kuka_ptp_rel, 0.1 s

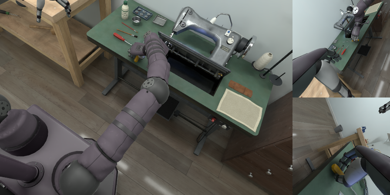R joints 4 70 34 59 -9 44 -106, 754 39 779, 39 18 -90, -31 95 6, 16, tips 15 25 140, 21 56 140, 4 55 140, -12 47 134, -27 53 120. L joints 29 1 15 103 10 45 -53, 519 379 1024, 0 0 -100, -88 48 0, 114, tips 15 25 137, 21 -109 140, 4 -110 141, -13 -110 136, -28 -109 119. Torso joints 458. Camera 80 -315 1646, 47 16 -87, 53 -84 14

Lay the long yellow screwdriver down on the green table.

R: PTP_REL {A1 0.00, A2 0.00, A3 -0.01, A4 0.06, A5 0.01, A6 -0.06, A7 -0.01}
R: GRIP(0.6)
R: SET_thumb({thumb_x -1.2, thumb_y -9.8, thumb_z 4.0})
R: SET_index({index_x 0.3, index_y 5.3, index_z 2.6})
R: SET_middle({middle_x -0.1, middle_y 3.3, middle_z 2.1})
